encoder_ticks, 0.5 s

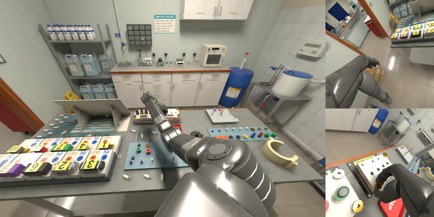R joints 42 20 10 61 -30 -104 80, 489 -539 76, 0 0 -100, -33 -94 0, 19, tips 15 31 124, 23 65 125, 6 64 125, -10 43 56, -22 41 51. L joints 66 106 -20 100 105 -97 4, 261 524 485, 0 0 -100, -100 0 0, 96, tips 15 12 123, 21 -106 124, 4 -106 125, -13 -107 122, -28 -104 102. Torso joints 384. Base. Head -48 38. Camera 48 -62 640, 53 -59 -61, -75 -67 0
2530,2280,2159,2745,1710,867,2960,19,15,31,124,23,65,125,6,64,125,-10,43,56,-22,41,51,2796,3250,1825,3183,3246,939,2098,96,15,12,123,21,-106,124,4,-106,125,-13,-107,122,-28,-104,102,384,0,0,2048,1500,2475

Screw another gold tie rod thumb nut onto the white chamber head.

2297,2414,2185,3014,2142,1128,2369,20,15,30,124,23,65,125,6,64,125,-11,43,56,-21,41,51,2795,3249,1827,3183,3245,937,2098,96,15,12,123,21,-106,124,4,-106,125,-13,-107,122,-28,-104,102,384,0,0,2048,1500,2475
